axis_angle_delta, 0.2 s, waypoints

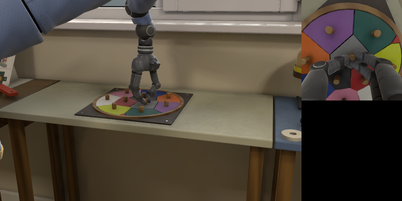R 765 -133 34, -6 -1 -100, -96 28 6, 6, tips 0 -17 176, 15 15 178, -15 8 177. Base. Camera -231 -1037 455, 72 63 -31, 65 -76 -2

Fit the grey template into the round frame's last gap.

position: 0.0 0.0 -0.1; gripper: 0.0; thumb: 0.0 0.3 -0.1; index: 0.0 -0.4 -0.1; middle: 0.0 0.0 0.0
base: 0.0 0.0 0.0
